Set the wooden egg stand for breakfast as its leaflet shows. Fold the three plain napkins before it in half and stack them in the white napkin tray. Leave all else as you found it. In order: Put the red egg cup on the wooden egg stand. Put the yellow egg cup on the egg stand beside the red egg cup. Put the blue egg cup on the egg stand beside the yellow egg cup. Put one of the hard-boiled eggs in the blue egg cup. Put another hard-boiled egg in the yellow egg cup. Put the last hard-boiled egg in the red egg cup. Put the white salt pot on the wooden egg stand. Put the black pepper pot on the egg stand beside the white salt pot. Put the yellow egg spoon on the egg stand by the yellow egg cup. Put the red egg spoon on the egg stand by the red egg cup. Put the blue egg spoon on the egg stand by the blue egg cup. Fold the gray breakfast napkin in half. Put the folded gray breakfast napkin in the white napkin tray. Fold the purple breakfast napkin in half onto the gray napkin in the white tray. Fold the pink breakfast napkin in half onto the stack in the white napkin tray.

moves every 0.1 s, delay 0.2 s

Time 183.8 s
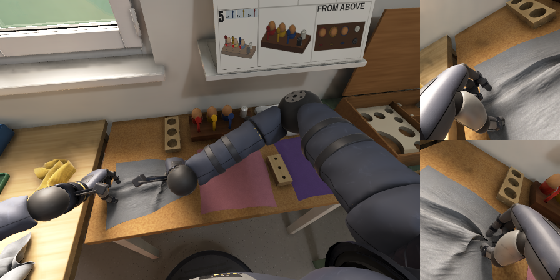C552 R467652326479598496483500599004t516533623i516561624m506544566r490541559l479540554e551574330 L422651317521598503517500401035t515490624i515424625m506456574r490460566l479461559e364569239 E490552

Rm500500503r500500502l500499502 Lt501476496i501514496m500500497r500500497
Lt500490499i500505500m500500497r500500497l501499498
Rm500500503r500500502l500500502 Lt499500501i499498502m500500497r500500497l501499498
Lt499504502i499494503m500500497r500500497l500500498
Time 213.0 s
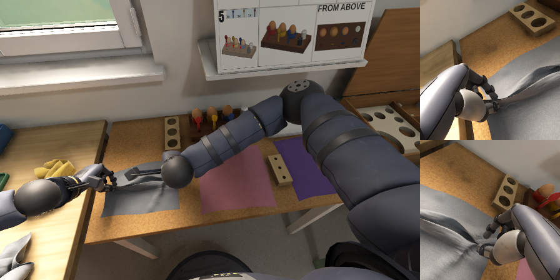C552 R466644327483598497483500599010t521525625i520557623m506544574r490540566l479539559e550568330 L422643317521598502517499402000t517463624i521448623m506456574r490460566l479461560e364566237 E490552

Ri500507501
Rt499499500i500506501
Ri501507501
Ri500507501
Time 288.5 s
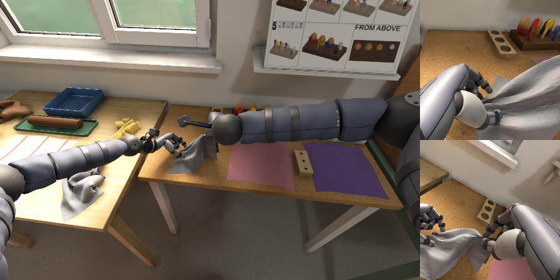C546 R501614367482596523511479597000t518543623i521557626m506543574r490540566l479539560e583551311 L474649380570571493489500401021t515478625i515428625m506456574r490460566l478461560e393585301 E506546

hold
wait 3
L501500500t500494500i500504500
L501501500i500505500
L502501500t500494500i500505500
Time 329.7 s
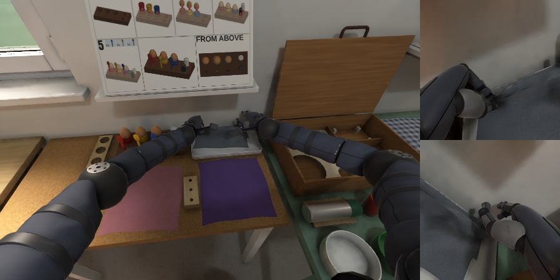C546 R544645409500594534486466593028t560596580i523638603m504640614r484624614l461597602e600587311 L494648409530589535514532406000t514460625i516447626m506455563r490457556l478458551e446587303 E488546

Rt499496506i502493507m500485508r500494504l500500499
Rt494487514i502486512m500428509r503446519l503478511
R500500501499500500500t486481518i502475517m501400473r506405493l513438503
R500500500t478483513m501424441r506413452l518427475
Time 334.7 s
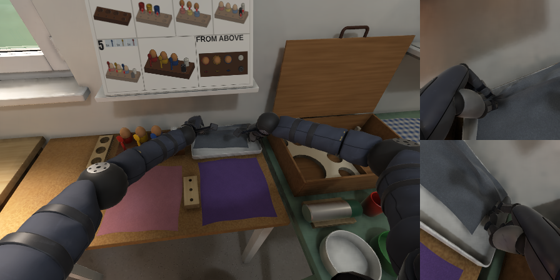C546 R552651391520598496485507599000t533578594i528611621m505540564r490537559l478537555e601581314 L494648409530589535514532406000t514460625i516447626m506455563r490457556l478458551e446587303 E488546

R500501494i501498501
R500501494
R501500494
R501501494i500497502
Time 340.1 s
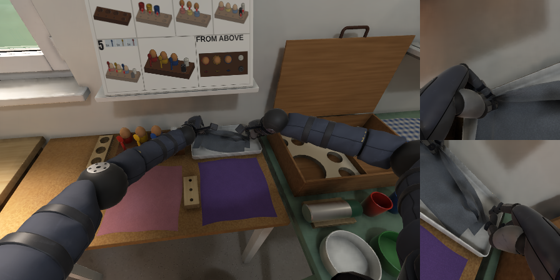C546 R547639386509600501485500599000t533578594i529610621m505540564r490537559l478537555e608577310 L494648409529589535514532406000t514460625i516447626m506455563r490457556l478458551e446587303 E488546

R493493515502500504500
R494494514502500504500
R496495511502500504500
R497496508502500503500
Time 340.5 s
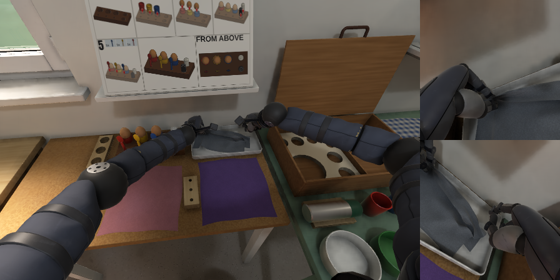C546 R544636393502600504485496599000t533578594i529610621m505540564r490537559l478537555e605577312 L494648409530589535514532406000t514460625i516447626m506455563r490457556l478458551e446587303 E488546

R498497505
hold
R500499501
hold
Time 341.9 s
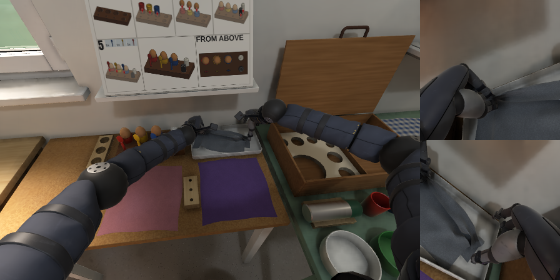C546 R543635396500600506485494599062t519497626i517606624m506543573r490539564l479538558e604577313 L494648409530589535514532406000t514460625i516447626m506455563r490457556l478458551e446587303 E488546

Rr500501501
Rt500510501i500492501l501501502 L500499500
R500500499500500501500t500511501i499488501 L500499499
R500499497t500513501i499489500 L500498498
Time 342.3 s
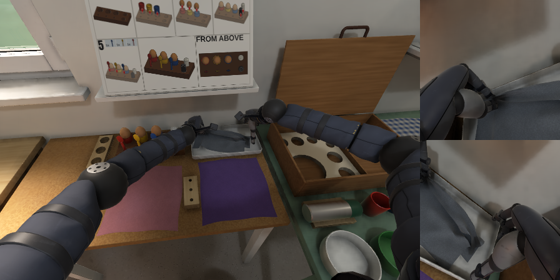C546 R543635396500600506485494599067t515490624i516601625m506543574r490540566l478538559e604577313 L494648409530589535514532406000t514460625i516447626m506455563r490457556l478458551e446587303 E488546

R501497495501500501500t500512500 L500496497501500501500
R502496492t500512500i500492499 L501493495
R504495488501500502500t500508500i500494500 L502491493501500501500
R505494485501500503500t500507500i501491500r500500499l500500499 L502488491502499501500
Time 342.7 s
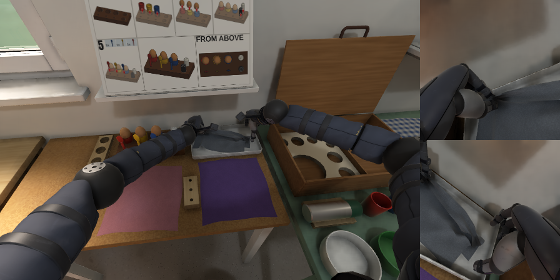C546 R543634394498600507485493599044t515507625i515588625m506543574r490540566l479539560e606577311 L494646408529589536513533407000t514460625i516447626m506455563r490457556l478458551e443587303 E488546

R506492483502500503500t500502500i500497500r500499500 L503486489502499501500
R505491481502500503500t500503500i500496500 L502485488502500501500
R505492480501500503500t500508499i500491499m500500499r500500499 L502484487502500502500
R505492480501499504500t500501500i500498500m500500501r500501500l500500501 L503484487502499502500e486493500
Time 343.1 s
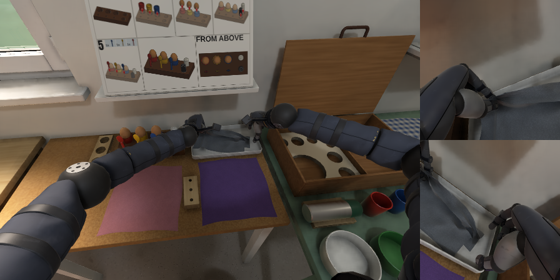C546 R545631386494599510486489598034t515513625i515581625m506543574r490540566l479539559e613575305 L495641404527588539514536408000t514460625i516447626m506455563r490457556l478458551e435586303 E488546

R505492481501499505500t501507499i501493499m500500499r500501499l501500500 L503485487502499501500
R505492482500499505500t500497500i500504500m500500501r500500501 L503486486502500502500
R504493482499499506500 L503486484501500502500
R503493482499499507500 L503486483501500502500
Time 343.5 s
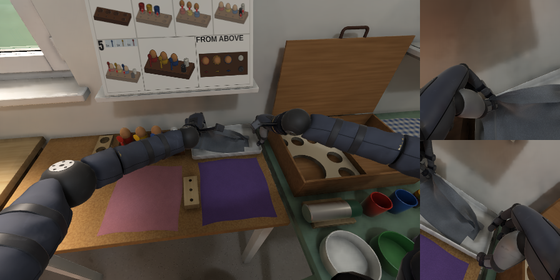C546 R547627378487599511486487598026t515518624i516575625m506543574r490541566l479539559e620573298 L496634398524588542514540409000t514460625i516447626m506455563r490457556l478458551e429584303 E488546

R503494483499499507500 L503486482501499502500
R503494483499499507500 L503487481501499501500e490494500
R502494483499499507500 L503487480501499501500
R501494483499499508500 L503488479501499502500
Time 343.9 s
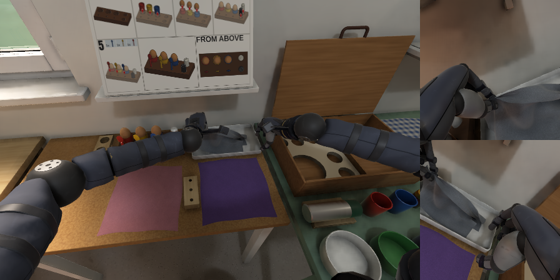C546 R548624370477597510486487598032t515514624i515579625m506543574r490540566l479539559e626569291 L498628390521587544514542410000t514460625i516447626m506455563r490457556l478458551e424582302 E488546

R501494483499499508500 L504487479501500502500
R503494483498499508500 L504487479500500502500
R503494483498499508500 L504488479500499502500
R502494483499499508500 L503488479501499502500e497494501
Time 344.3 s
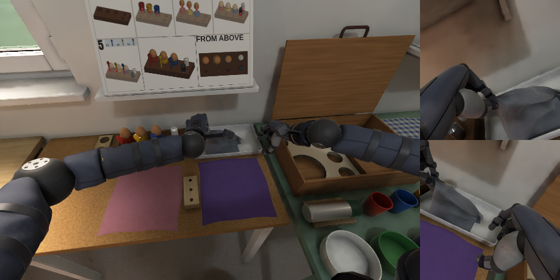C546 R549621363465593508486486598032t515514624i515579625m506543574r490540566l479539559e630565284 L499622381518587545513544411000t514460625i516447626m506455563r490457556l478458551e421581302 E488546

R502495484499499507500 L503487479501499502500e496492501
R501495485498499507500 L503487479500499502500
R501495485498499508500 L503487480499499502500
R501496487498499508500 L502486481499499502500
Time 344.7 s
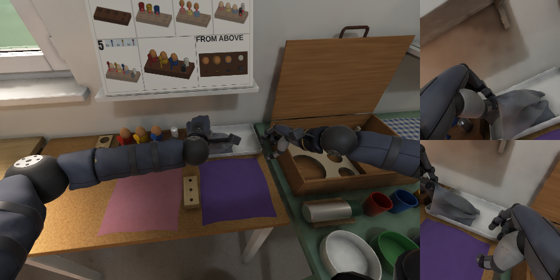C546 R549619356455589506486487598032t515514624i515579625m506543574r490540566l479539559e633561277 L500616371515587547513545412000t514460625i516447626m506455563r490457556l478458551e419579302 E488546

R501497489498499507500 L501485480499499502500
R499498490498498507500 L501485480498499502500e499492502
R498499492498499507500 L501485481498499502500e500489503
R499499493498499507500 L501485482498499502500
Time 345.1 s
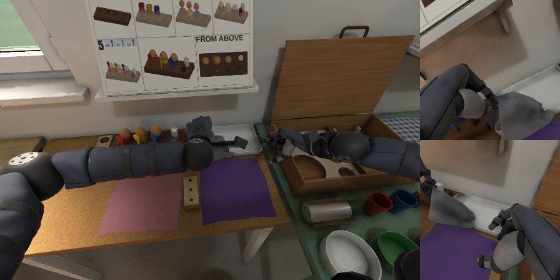C546 R549617350445583502486488598032t515514624i515579625m506543574r490540566l479539559e635558272 L501610362512588545513544411000t514460625i516447626m506455563r490457556l478458551e418576303 E488546

R499499494498499506500 L501485482498499502500
R499499495498499506500 L500484483498500502500
R499499495498499505500 L499484485498500501500
R500499496499500504500 L498484487498499501500
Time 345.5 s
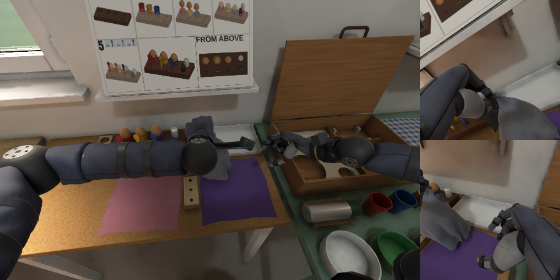C546 R548617347437577499486489598032t515514624i515579625m506543574r490540566l479539559e635556270 L501603354509590543513542410000t514460625i516447626m506455563r490457556l478458551e419573304 E488546

R499500498500500503500 L497484489497499502500
R499500499499500502500 L497483492497499502500e501486503
R500500499 L497483494498499501500
L496484495498499501500
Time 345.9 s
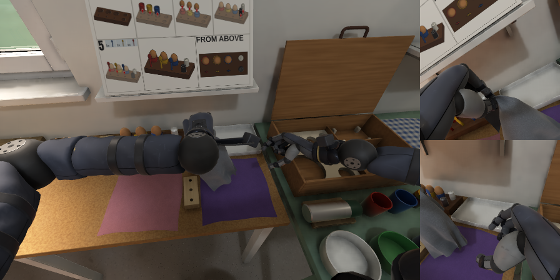C546 R548616346433574498486490598032t515514624i515579625m506543574r490540566l479539559e635556269 L500596349506592540513539409000t514460625i516447626m506455563r490457556l478458551e419568305 E488546

L495485495497499501500
L495485496
L496487497498500501500
L497490497
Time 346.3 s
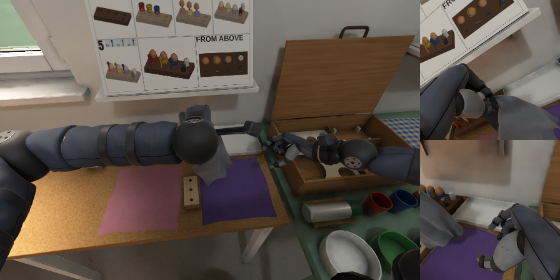C546 R548616346433574498486490599032t515514624i515579625m506543574r490540566l479539559e636556269 L498589347505593537514536408000t514460625i516447626m506455563r490457556l478458551e418565305 E488546

L499492498499500501500
L499495499
hold
L499499500
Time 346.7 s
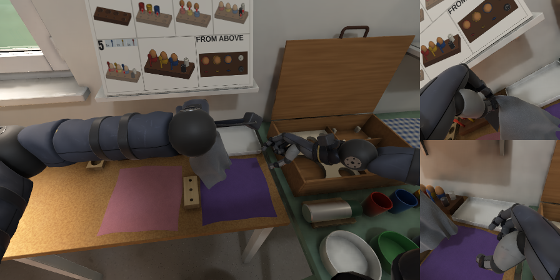C546 R548616346433574498486490599032t515514624i515579625m506543574r490540566l479539559e635556269 L497586346504594535513535407000t514460625i516447626m506455563r490457556l478458551e418563305 E488546

hold
hold
hold
hold
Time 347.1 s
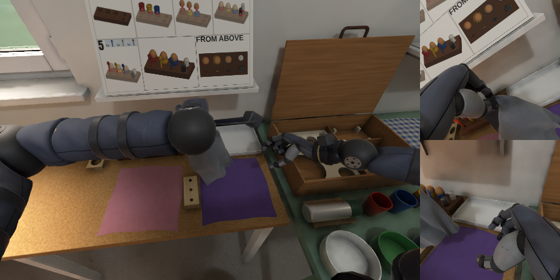C546 R548616346433574498486490599032t515514624i515579625m506543574r490540566l479539559e636556269 L497585346504593535513535407000t514460625i516447626m506455563r490457556l478458551e418562305 E488546

hold
hold
hold
hold
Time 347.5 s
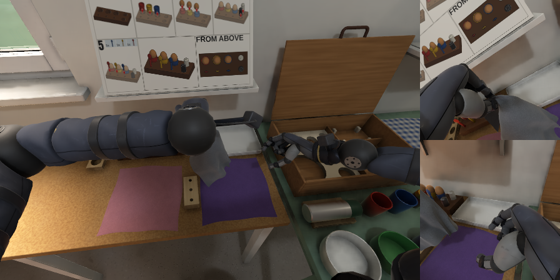C546 R548616346433574498486490599032t515514624i515579625m506543574r490540566l479539559e636556269 L497585346504593535513535407000t514460625i516447626m506455563r490457556l478458551e418562305 E488546

hold
hold
hold
hold
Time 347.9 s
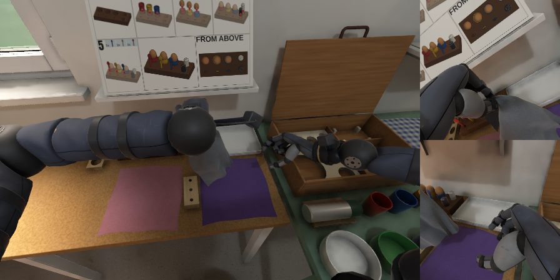C546 R548616346433574498486490599032t515514624i515579625m506543574r490540566l479539559e635556269 L497585346504593535513535407000t514460625i516447626m506455563r490457556l478458551e418562305 E488546

hold
hold
hold
hold
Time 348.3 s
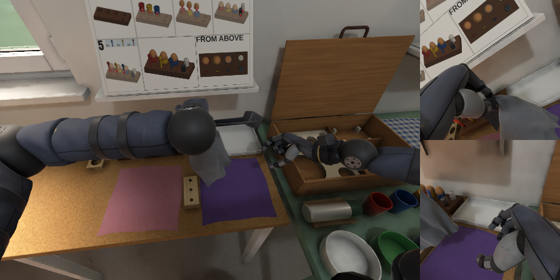C546 R548616346433574498486490599032t515514624i515579625m506543574r490540566l479539559e635556269 L497585346504593535513535407000t514460625i516447626m506455563r490457556l478458551e418562305 E488546

hold
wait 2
R499500500t500509500i500492500
R499500500500500501500t500513500i500489500 L500500499500499500500
R498500500t500512500i500489500
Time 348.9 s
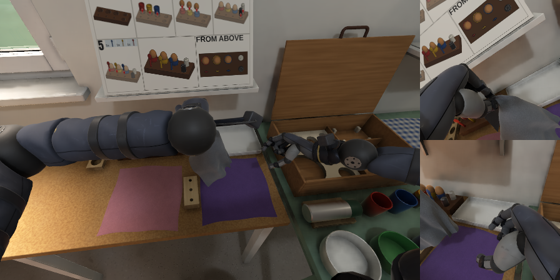C546 R548616346433574498486490599030t515516624i515578625m506543574r490540566l479539559e635556269 L497585346504593535513535407000t514460625i516447626m506455563r490457556l478458551e418562305 E488546

R498500500500500501500t500510500i500489500 L500500500500499500500
R496500501500501502500t500501500i500498500 L500499500500498500500
R495501501500501503500t501510497i502489497m500500498r500500498l500500499 L500499500500498500500
R494501502499501504500t500503500i500497500m500501500r500500499l500500501 L500500500500497500500
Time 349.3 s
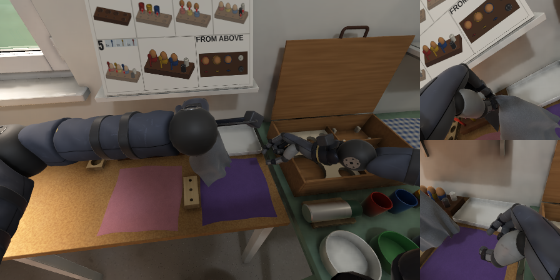C546 R547616346431573498487490599010t515529624i515565625m506543574r490540566l479539559e635556270 L497585346503594535516534407000t514460625i516447626m506455563r490457556l478458551e419562305 E488546

R493500503499502504500t501507498i501492498m500500499r500500499l500500499 L500500500500496500500e505496502
R492501503500502505500t500497502i499503502m500500501r500500501l500500501 L500500500500496500500e506492502
R491501502500502506500t500503499i500497499e499504503 L500500500500495500500e506491502
R491501503499503506500t501513496i502488496m500500497r500501498l500501498e499503503 L500500499500494500500e507491503
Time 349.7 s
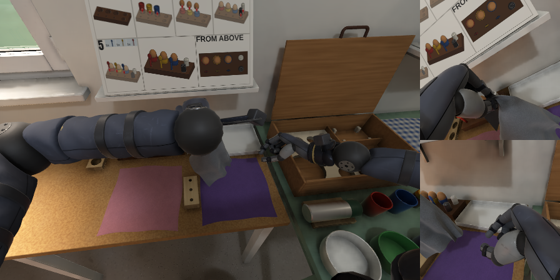C546 R543616348427568499490490599002t516534623i516559624m506544574r490540565l479539559e635558272 L497585346501593535520535408000t514460625i516447626m506455563r490457556l478458551e421561306 E488546

R489501503499502506500t500502500i500498500m500501500r500501500l500501500e498508506 L501499499500494500500e508491504
R489501503499502506500t500506498i500494498m500500498r500500498l500500498 L501500500500494500500
R489500504499502506500t499492503i498508503m500500502r500500502l500500501 L500500500500494500500
R489501503499502506500t499493502r500499501 L500499500500494500500e507487503
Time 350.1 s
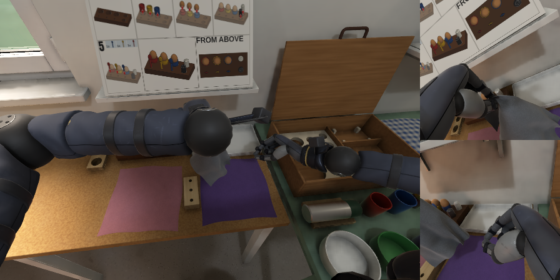C546 R539617349421561501494490599000t516539622i516555623m506544573r490541565l478540558e634562275 L497586346498593535529535411000t514460625i516447626m506455563r490457556l478458551e425558307 E488546

R490501503499503506500 L500500500500494500500
R491501503499503506500 L500500500500494500500e510490502
R490501503500502506500l501499501 L501500499499494500500e510490502
R490501504500502506500 L500500500499494500500e508488501
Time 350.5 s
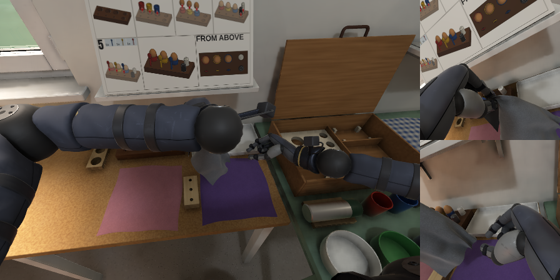C546 R534617350415553503498492600005t515533624i515561626m506544574r490540566l478540559e632570275 L497586346495593535537535414000t514460625i516447626m506455563r490457556l478458551e428554308 E488546

R490501503499503505500 L500500500500495500500
R491500502499502505500 L500499500500496500500e507491500
R492500502500502505500 L500499500500496500500e506489500
R493501502500502504500 L500500500500497500500e505491500
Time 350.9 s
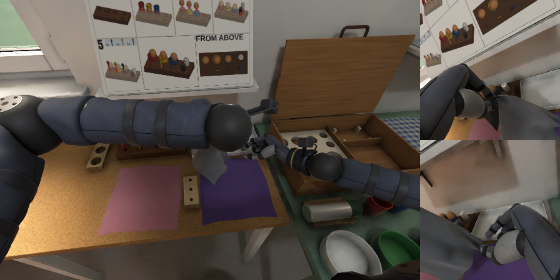C546 R530616352411546505502493600005t515532624i515561626m506544574r490540566l479539560e631578275 L497585346492594534544534417000t514460625i516447626m506455563r490457556l478458551e431548308 E488546

R494501502499501503500 L500499500500497500500e504491500
R496501501499501502500 L500500500e503493500
R497501500e497510496 L500500500500499500500e502493500
R498500500500500501500 Le502491499
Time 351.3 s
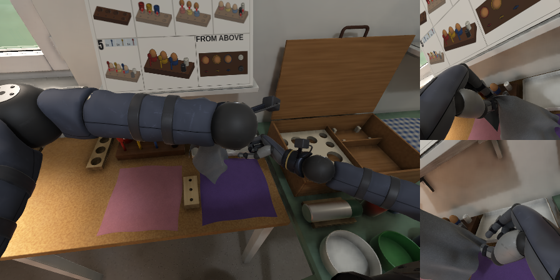C546 R527617353409542507504494600005t515532624i515561626m506544574r490540566l479539560e629584274 L497585346491594534547534419000t514460625i516447626m506455563r490457556l478458551e433546308 E488546

hold
hold
Le501495499
hold
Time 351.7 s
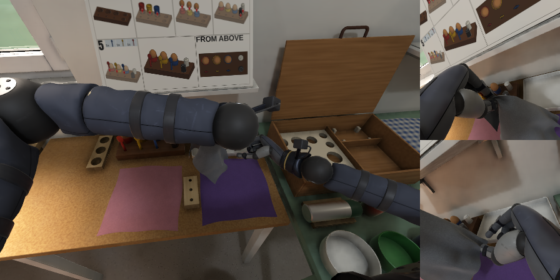C546 R526617353409541507505494600005t515532624i515561626m506544574r490540566l479539560e628586274 L497585346490594534547534419000t514460625i516447626m506455563r490457556l478458551e433543308 E488546

hold
hold
hold
hold
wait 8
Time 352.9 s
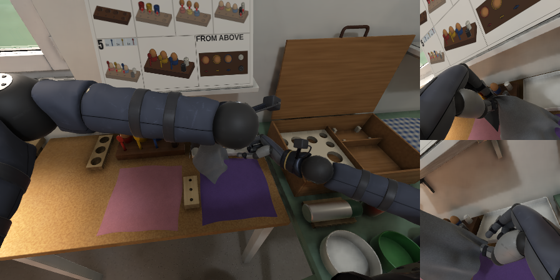C546 R526617353409541507505494600005t515532624i515561626m506544574r490540566l479539560e628586274 L497585346490594534547534419000t514460625i516447626m506455563r490457556l478458551e433542308 E488546

hold
hold
hold
hold
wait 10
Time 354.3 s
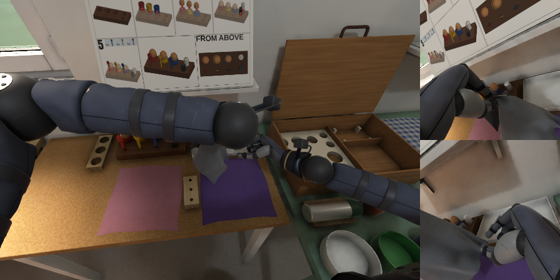C546 R526617353409541507505494600005t515532624i515561626m506544574r490540566l479539560e628586274 L497585346490594534547534419000t514460625i516447626m506455563r490457556l478458551e433542308 E488546

hold
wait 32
R499500500
R499501500500501500500
R497502500500502500500
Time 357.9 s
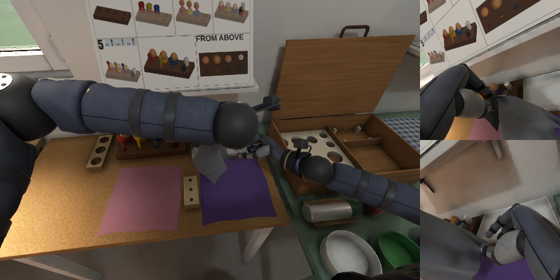C546 R526617353409541507505494600005t515532624i515561626m506544574r490540566l479539560e628586274 L497585346490594534547534419000t513460625i516447626m506455563r490457556l478458551e433542308 E488546

R496503499500503500500e493518492
R494504499501503500500e490524490
R493506499500504500500
R492506500500505500500
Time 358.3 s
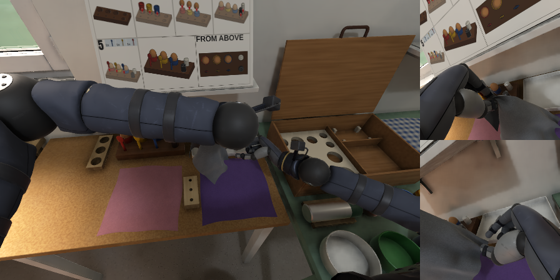C546 R525619353409541510508493599005t515532624i515561626m506544574r490540566l479539560e626593271 L497585346491594534547534419000t513460625i516447626m506455563r490457556l478458551e433542308 E488546

R492506500500505500500e485528488
R493505499500504500500e485525489
R493504499500503500500e487520491
R493503499e489515494
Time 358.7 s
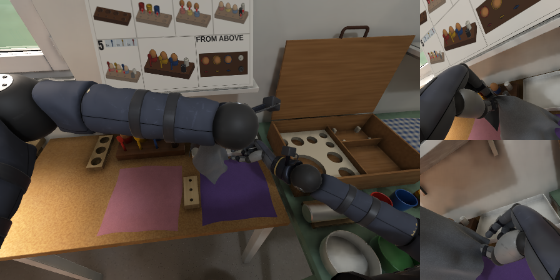C546 R522621353410541516515494599005t515532624i515561626m506544574r490540566l479539560e620604266 L497585346491594534547534419000t513460625i516447626m506455563r490457556l478458551e433542308 E488546

R493502499
R493502499
R494502499e491511496
R494501499e490512495
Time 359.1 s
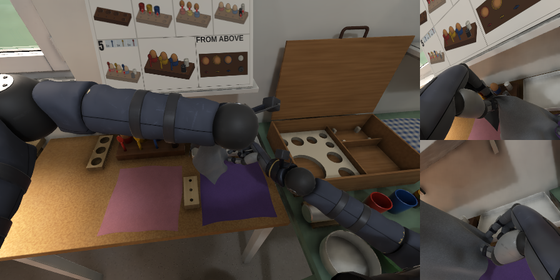C546 R519623352410541518516494598005t515532624i515561626m506544574r490540566l479539560e616609265 L497586346491594534547534419000t513460625i516447626m506455563r490457556l478458551e433542308 E488546

R495501499
R496501499
R497501499e494508496
R498501499
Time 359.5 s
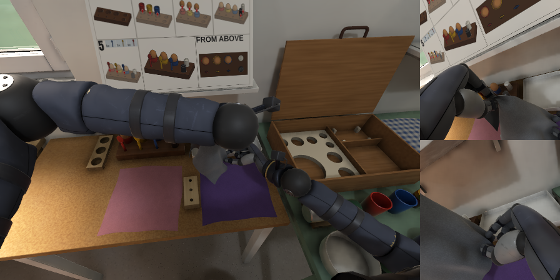C546 R516624352410541518516494598005t515532624i515561626m506544574r490540566l479539560e613613264 L497586346491594534547534419000t513460625i516447626m506455563r490457556l478458551e433542308 E488546

hold
R499499500
hold
hold
hold
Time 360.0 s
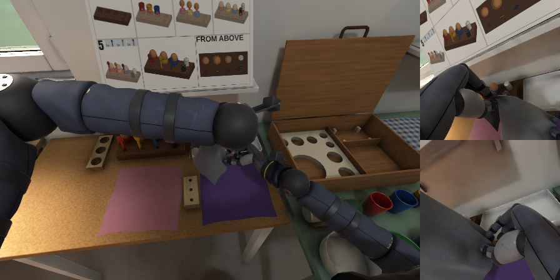C546 R516623352410541518516494598005t515532624i515561626m506544574r490540566l479539560e611615263 L497585346491594534547534419000t513460625i516447626m506455563r490457556l478458551e433542308 E488546

hold
hold
hold
hold
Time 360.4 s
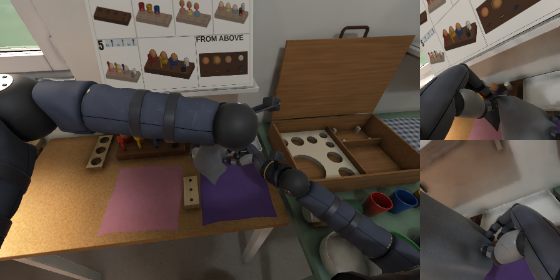C546 R516623352410541518516494598005t515532624i515561626m506544574r490540566l479539560e611615263 L497585346491594534547534419000t513460625i516447626m506455563r490457556l478458551e433542308 E488546

hold
hold
hold
hold
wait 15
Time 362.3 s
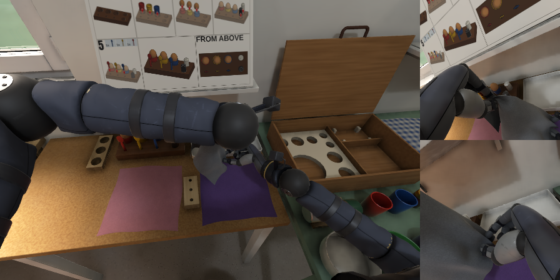C546 R516623352410541518516494598005t515532624i515561626m506544574r490540566l479539560e611615263 L497585346491594534547534419000t513460625i516447626m506455563r490457556l478458551e433542308 E488546

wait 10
Re496504496
hold
R499500500500499500500
R498500501500498500500e499501502
R497500501500497500500e499501504
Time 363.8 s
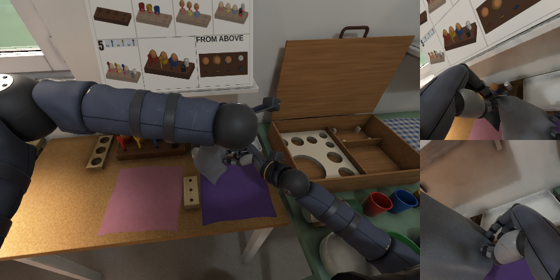C546 R516624352410541517516494599005t515532624i515561626m506544574r490540566l479539560e610616262 L497585346491594534547534419000t513460625i516447626m506455563r490457556l478458551e433542308 E488546

R496500501500496500500e501498506
R496500501500496500500
R496500501500496500500
R497500500500497500500
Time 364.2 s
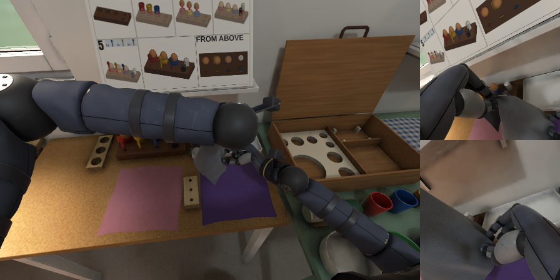C546 R514624352410541512511494599005t515532624i515561626m506544574r490540566l479539560e610615265 L497585346491594534547534419000t513460625i516447626m506455563r490457556l478458551e433542308 E488546

R498500501500498500500
hold
R499500500500499500500
R499499499
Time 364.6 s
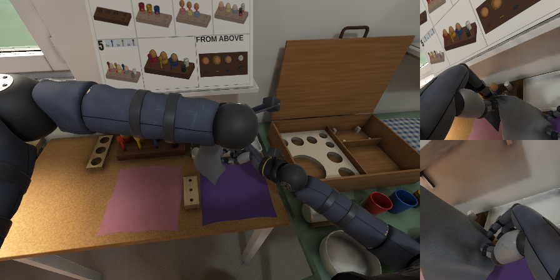C546 R513624353409541509507494600005t515532624i515561626m506544574r490540566l479539560e612613267 L497585346491594534547534419000t513460625i516447626m506455563r490457556l478458551e433542308 E488546

hold
hold
hold
hold
hold
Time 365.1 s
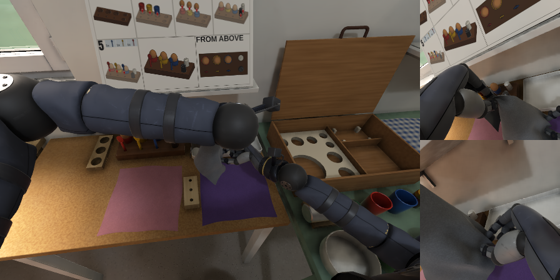C546 R513624352409541509507494600005t515532624i515561626m506544574r490540566l479539560e612613268 L497585346491594534547534419000t513460625i516447626m506455563r490457556l478458551e433542308 E488546

hold
hold
hold
hold
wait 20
